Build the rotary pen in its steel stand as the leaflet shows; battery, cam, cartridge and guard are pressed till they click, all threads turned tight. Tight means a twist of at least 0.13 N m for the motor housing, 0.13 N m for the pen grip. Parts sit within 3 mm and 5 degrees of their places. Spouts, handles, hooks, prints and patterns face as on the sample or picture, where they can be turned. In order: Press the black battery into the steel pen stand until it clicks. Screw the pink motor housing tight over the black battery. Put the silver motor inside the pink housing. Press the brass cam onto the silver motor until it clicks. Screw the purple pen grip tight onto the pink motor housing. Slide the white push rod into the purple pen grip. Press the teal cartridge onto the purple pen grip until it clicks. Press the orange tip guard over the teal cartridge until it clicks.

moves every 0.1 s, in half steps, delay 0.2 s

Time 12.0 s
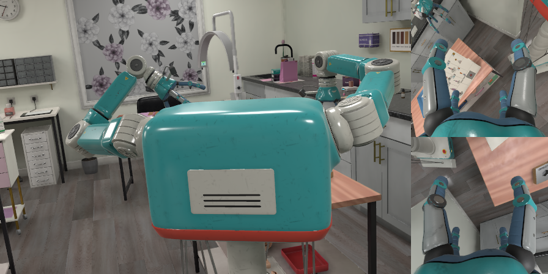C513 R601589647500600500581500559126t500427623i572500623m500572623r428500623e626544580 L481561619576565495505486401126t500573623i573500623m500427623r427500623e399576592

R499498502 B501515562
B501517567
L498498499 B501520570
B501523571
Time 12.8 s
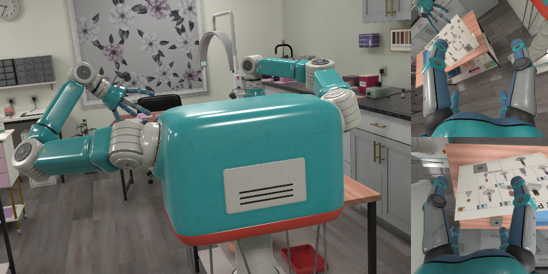C513 R537589676500600500545500589126t500427623i572500623m500572623r428500623e590544627 L443561597570565530549486414126t500573623i573500623m500427623r427500623e382576536

B502539565
B503542563
B505545564
B507548567
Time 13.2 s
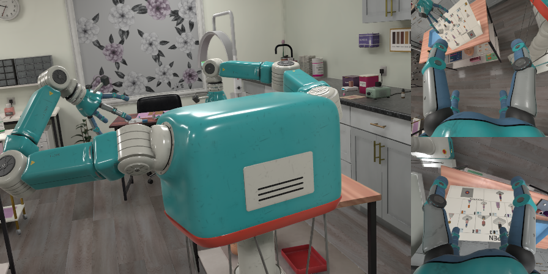C513 R501589678500600500523500597126t500427623i572500623m500572623r428500623e564544643 L429561579561565546568486428126t500573623i573500623m500427623r427500623e384576505

L498498499 B509550564
B510553558
B510555553
B510557549
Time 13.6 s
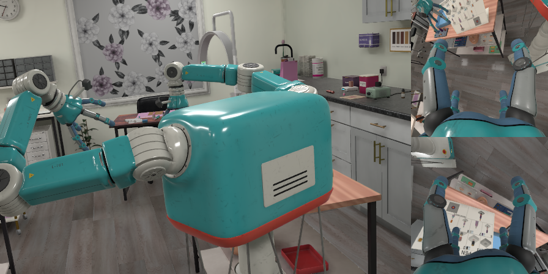C513 R468589672500600500501500600126t500427623i572500623m500572623r428500623e541544651 L419561560550565558582486445126t500573623i573500623m500427623r427500623e391576481

B509559544
B509561541
B508563537
B507565531
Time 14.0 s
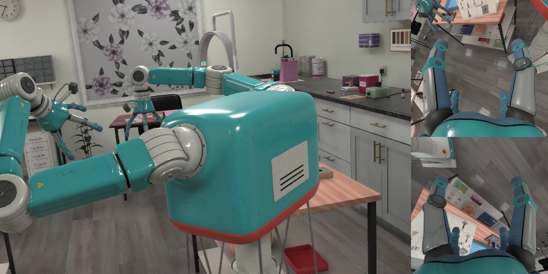C513 R435589661500600500478500598126t500427623i572500623m500572623r428500623e507544657 L412561541535565567593486465126t500573623i573500623m500427623r427500623e404576455

B506567526
B506569519
B505570513
R502498501 B503572508
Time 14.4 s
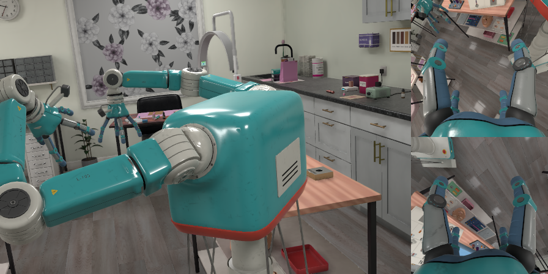C513 R415589651500600500465500594126t500427623i572500623m500572623r428500623e487544657 L410561528525565572597486479126t500573623i573500623m500427623r427500623e414576442

B502573502
B502574495
R505496499 L503496499 B501575490
hold
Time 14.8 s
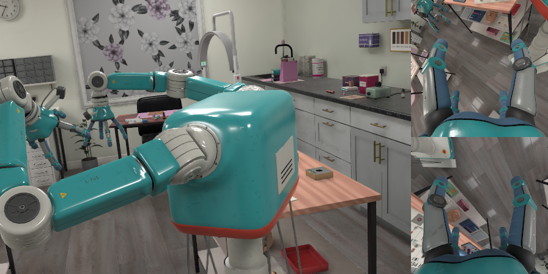C513 R406589645500600500459500591126t500427623i572500623m500572623r428500623e478544656 L409561522520565573598486485126t500573623i573500623m500427623r427500623e419576437

B502575485
B505573506
B515572492
L489504499 B522572464
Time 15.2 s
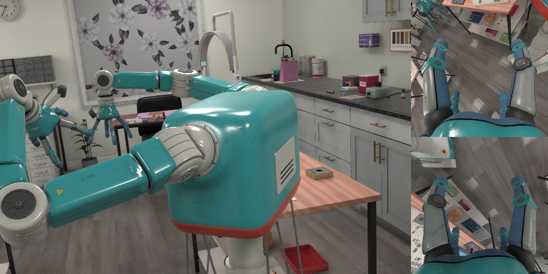C513 R408589648500600499460500592126t500427623i572500623m500572623r428500623e482544658 L409560525521565573598486484126t500573623i573500623m500427623r427500623e415576440

B527571452
R509498508 L508494507 B531569443
B536567439
R499498497500502500500 B541564434
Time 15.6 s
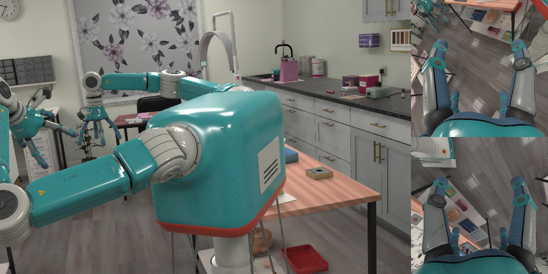C513 R400589654500600500463500593126t500427623i572500623m500572623r428500623e472544660 L397561531523565572597486481126t500573623i573500623m500427623r427500623e407576443

L496500507 B546562428
R499500506 B551559423
B556556421
R501496498 B560552419
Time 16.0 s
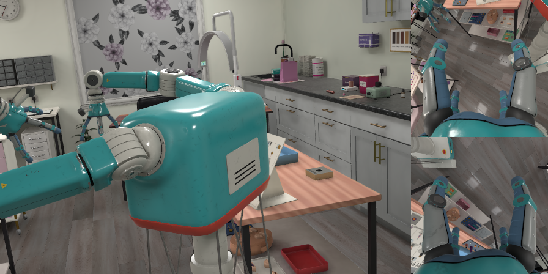C513 R398589675500600500476500597126t500427623i572500623m500572623r428500623e469544674 L379561554533565569594486469126t500573623i573500623m500427623r427500623e374576467

B563549414
L501498505 B566546411
B569542410
R499498502 B571538410
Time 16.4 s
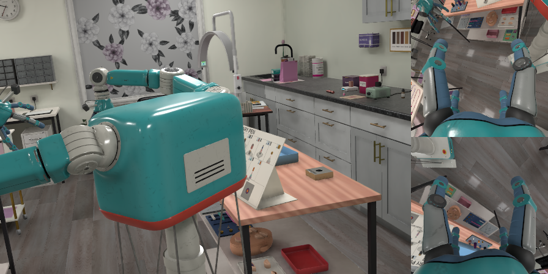C513 R398589702500600500492500600126t500427623i572500623m500572623r428500623e469544689 L359561585543565562588486454126t500573623i573500623m500427623r427500623e341576501

B573534408
B575530407
R502498501 B577526406
R502500501 B577522406
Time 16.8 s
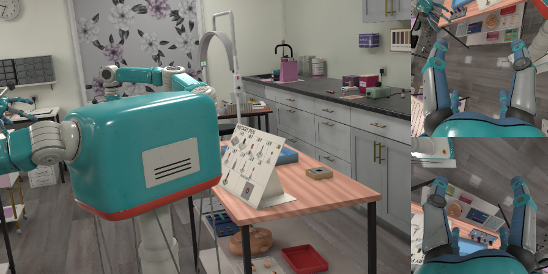C513 R402589728500600500508500600126t500427623i572500623m500572623r428500623e469544702 L345561619553565555579486440126t500573623i573500623m500427623r427500623e317576533

L502498501 B577518407
B576515410
B574511412
R502498501 B573508413
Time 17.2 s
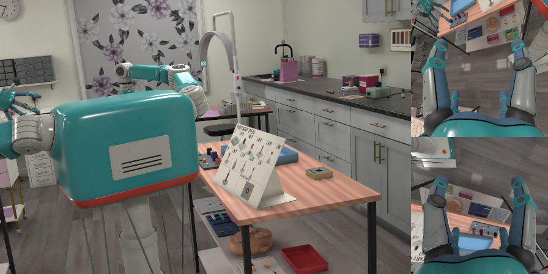C513 R414589762500600500529500596126t500427623i572500623m500572623r428500623e475544724 L335561668563565542564486425126t500573623i573500623m500427623r427500623e287576596

L503498499 B571505415
B568502417
B563499423
B559496435
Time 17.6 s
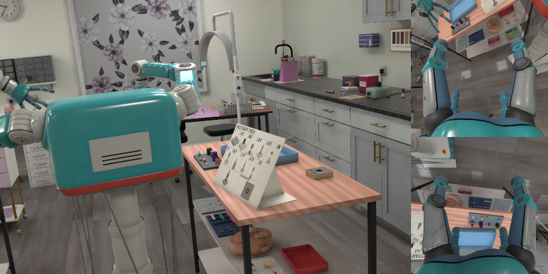C513 R430589788500600500546500589126t500427623i572500623m500572623r428500623e483544739 L335561710570565530549486414126t500573623i573500623m500427623r427500623e274576648

B554494448
B549493461
R498498499 B542491473
L500496496 B537490483
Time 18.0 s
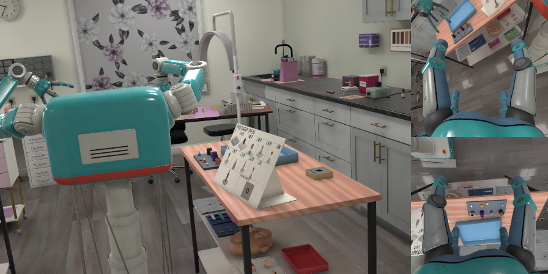C513 R452589805500600500562500579126t500427623i572500623m500572623r428500623e494544747 L344561746574565516533486407126t500573623i573500623m500427623r427500623e273576696

R498494496 L498494492 B531489495
R498494496500498500500 B524488502
B517487507
R500494493 L500496491 B512487513
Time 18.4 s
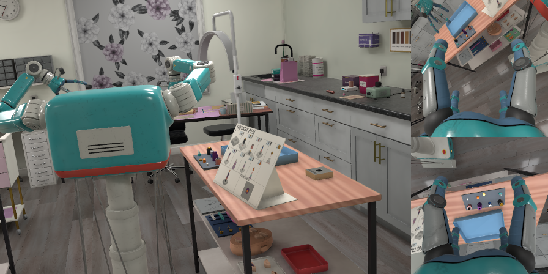C513 R463589815500600499569500573126t500427623i572500623m500572623r428500623e500544752 L350561765576565509524486404126t500573623i573500623m500427623r427500623e275576723

hold
hold
hold
hold
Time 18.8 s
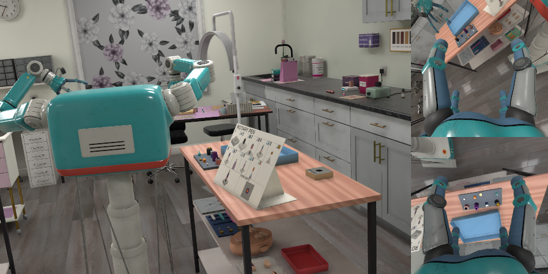C513 R460589818500600499567501575126t500427623i572500623m500572623r428500623e499544756 L349561766575565511526486405126t500573623i573500623m500427623r427500623e274576723

L503498502
hold
hold
hold
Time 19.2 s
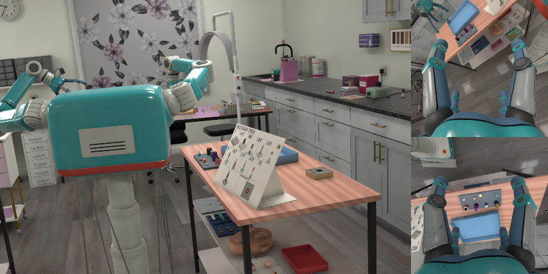C513 R459589818500600500567500575126t500427623i572500623m500572623r428500623e498544757 L348561766575565511526486405126t500573623i573500623m500427623r427500623e274576721

hold
hold
B500500500
B506500497
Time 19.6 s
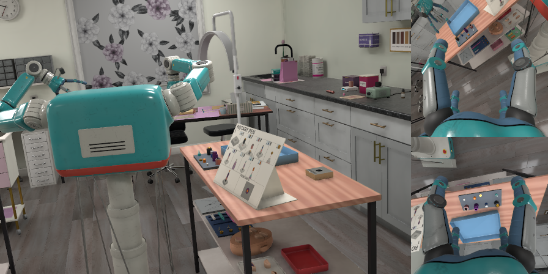C513 R460589818500600500567500575126t500427623i572500623m500572623r428500623e498544757 L349561766575565511526486404126t500573623i573500623m500427623r427500623e274576722

B518500489
B532499482
B544500479
B553500471
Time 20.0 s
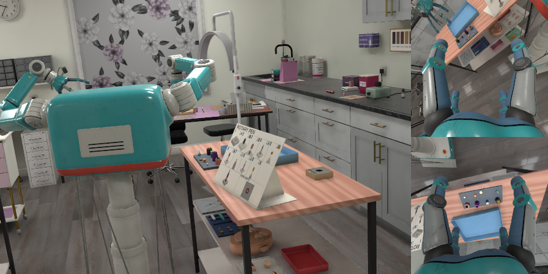C513 R467588821500600500570500571126t500427623i572500623m500572623r428500623e502544759 L353560774576565508522486403126t500573623i573500623m500427623r427500623e277576735

R498498499 B559499463
B561498462
R505500503 L507498504 B559497464
L502498501 B554496469
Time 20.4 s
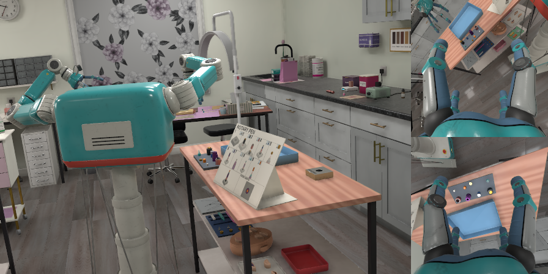C513 R484589838500600500578500563126t500427623i572500623m500572623r428500623e512544772 L365561805576565499510486402126t500573623i573500623m500427623r427500623e285576774

B547495481
R497496494 L498496492 B535494496
L496496491 B521493508
hold
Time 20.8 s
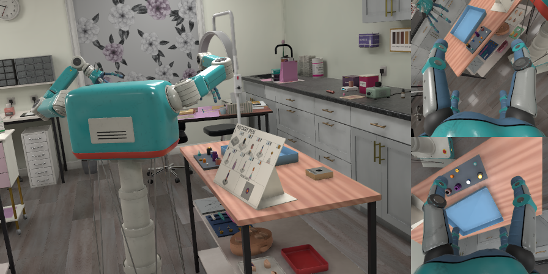C513 R502589849500600499585501553126t500427623i572500623m500572623r428500623e522544778 L381561831575565489498485401126t500573623i573500623m500427623r427500623e297576808

hold
R499494495
hold
hold
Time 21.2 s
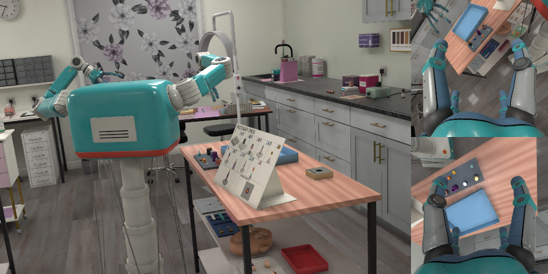C513 R498588851500600500583500555126t500427623i572500623m500572623r428500623e521544783 L377561829576565492501486401126t500573623i573500623m500427623r427500623e295576806

hold
hold
hold
hold
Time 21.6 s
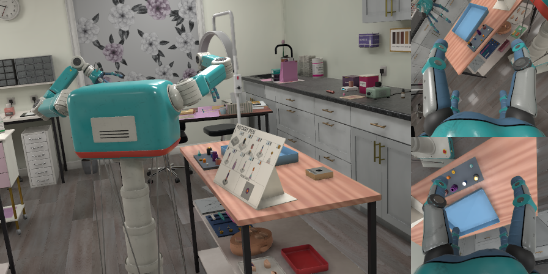C513 R498589852500600500583500555126t500427623i572500623m500572623r428500623e520544784 L378561830576565492501486401126t500573623i573500623m500427623r427500623e295576806

hold
R499506497t500507500i494500500m500494500r506500500 B500500500
R499518495t500512500i488500500m500488500r512500500
R498536492t500511500i489500500m500489500r511500500
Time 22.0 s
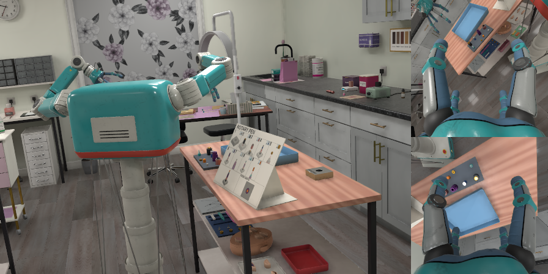C513 R498590852500600500583500555126t500429623i571500623m500571623r429500623e521545783 L378561830576565492501486401126t500573623i573500623m500427623r427500623e295576805

R496550495t500509499i490500499m500490499r510500499
R498560496t500506500i490500500m500490500r511500500
R497560494t500505500i489500500m500489500r511500500
R498558492t500505500i488500500m500488500r512500500
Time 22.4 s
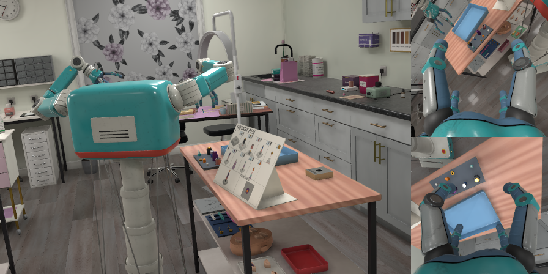C513 R498600851500600499583500555101t500443623i557500623m500557623r444500623e523550783 L378561830576565492501486401126t500573623i573500623m500427623r427500623e295576806

R497558494t500506500i489500500m500489500r511500500
R496560495t500507500i489500500m500489500r511500500
R497560494t500508500i488500500m500488500r512500500
R495560493t500509500i488500500m500488500r512500500
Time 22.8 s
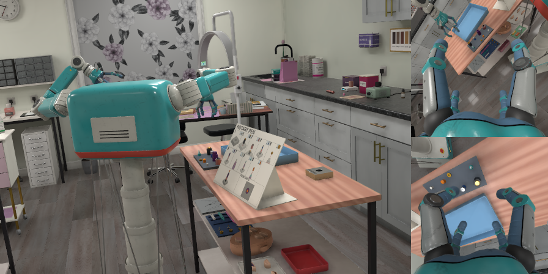C513 R497612850500600500583500555083t500448623i545500623m500545623r455500623e524555783 L378561830576565492501486401126t500573623i573500623m500427623r427500623e295576806

R495558493t500509500i488500500m500488500r512500500
R497560494t500512500i494500500m500494500r506500500
R497558494t500512500i495500500m500495500r505500500
R497560494t500506499i498500499m500498499r502500499
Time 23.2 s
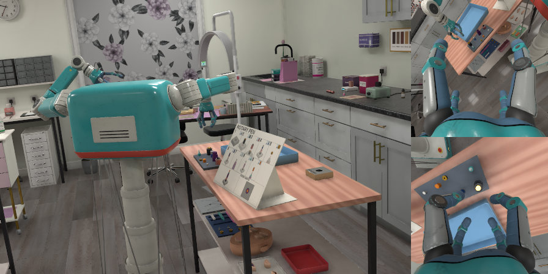C513 R497625849500600500583500555059t500459623i532500624m500532624r469500624e525561783 L378561830576565492501486401126t500573623i573500623m500427623r427500623e295576806

R497560494t500508497i484500495m500484495r515500495
R497558494t500504500i499500500m500499500r501500500
R499554495t500508498i489500496m500489496r511500496
R498542496t500517494i479500490m500479490r521500490
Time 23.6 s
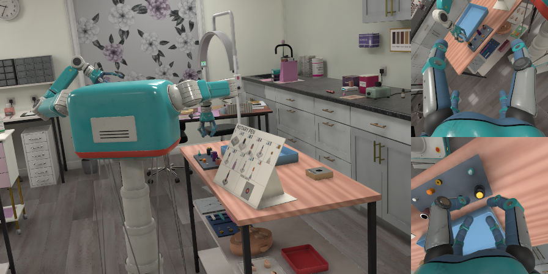C513 R496640848500600500583500555037t500471622i522500621m500522621r478500621e524570783 L378561830576565492501486401126t500573623i573500623m500427623r427500623e295576806

R498526499t500499501i505500502m500505502r495500502
R499512497t500494503
hold
Rr492500502
